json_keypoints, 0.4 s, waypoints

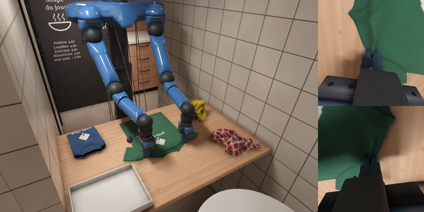R 631 -128 15, 0 0 -100, 100 1 0, 5. L 631 131 15, 1 0 -100, -100 0 -1, 5. Base. Camera 1377 -458 829, -75 41 -52, 47 88 1
{"right": {"points": [630.6, -128.4, 134.6, 618.8, -128.2, 14.5, 643.4, -128.1, 14.6]}, "left": {"points": [629.9, 131.6, 134.6, 618.4, 131.1, 14.5, 643.3, 131.3, 14.7]}, "base": [0.0, 0.0, 0.000]}

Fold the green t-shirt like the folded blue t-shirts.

{"right": {"points": [628.4, -129.0, 145.0, 618.9, -128.7, 24.9, 638.9, -128.8, 25.0]}, "left": {"points": [626.7, 131.6, 145.7, 618.5, 131.9, 25.6, 638.4, 132.0, 25.9]}}
